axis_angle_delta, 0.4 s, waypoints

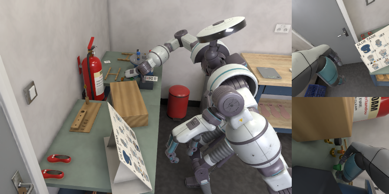R 577 -577 38, -8 -71 -70, 99 -11 0, 13, tips 21 35 153, 23 79 155, 9 56 79. L 417 593 383, 0 0 -100, -97 -26 0, 40, tips 21 -27 153, 30 -88 155, 6 -88 154. Base. Camera 605 1150 1006, -7 -83 -56, -100 7 3

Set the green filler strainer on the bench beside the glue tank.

right position: 0.0 0.0 -0.9; rotation: -0.53 -0.85 -0.04 0.5; gripper: 0.0; thumb: 0.1 0.8 -0.2; index: 0.1 -0.7 -0.2; middle: 0.0 0.0 0.0
left position: 0.0 0.0 0.0; rotation: -0.25 0.68 0.69 0.4; gripper: 4.1; thumb: 0.0 0.1 0.0; index: 0.0 0.0 0.0
base: 0.0 0.0 0.0
